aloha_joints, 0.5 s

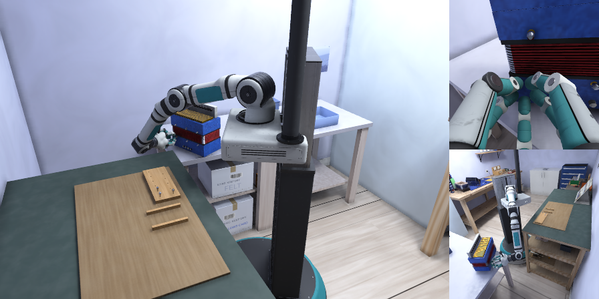R joints 25 97 44 -84 79 -70, 538 -489 733, -38 -90 -21, -39 37 -84, 16, tips 0 -16 146, 15 -5 147, 10 13 147, -9 13 146, -15 -5 146. Torso joints 693. Base. Camera 38 1203 1510, 10 -89 -44, -99 -11 -1
[0.431, 1.691, 0.773, -1.459, 1.383, -1.219, 0.10, 0.000, -0.016, 0.146, 0.015, -0.005, 0.147, 0.010, 0.013, 0.147, -0.009, 0.013, 0.146, -0.015, -0.005, 0.146, 0.693, 0.000, 0.000, 0.000]

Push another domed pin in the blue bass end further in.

[0.452, 1.693, 0.771, -1.488, 1.365, -1.217, 0.10, 0.000, -0.016, 0.146, 0.015, -0.006, 0.147, 0.010, 0.013, 0.147, -0.009, 0.013, 0.146, -0.015, -0.005, 0.146, 0.693, 0.000, 0.000, 0.000]
